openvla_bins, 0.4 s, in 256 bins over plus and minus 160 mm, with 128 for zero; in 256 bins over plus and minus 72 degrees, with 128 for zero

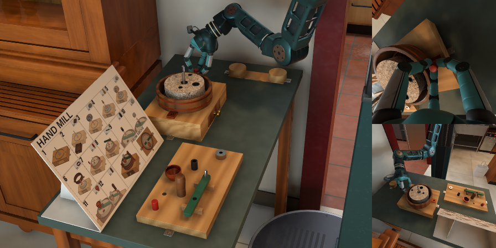R 35 -189 1793, -27 82 51, 95 15 27, 13, tips 0 -14 152, 13 7 152, -14 8 152. Base. Camera 1785, -6 -82 -57

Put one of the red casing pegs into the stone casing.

129 138 135 128 128 128 0 128 128 128 128 128 128 128 128 128 128 128 128
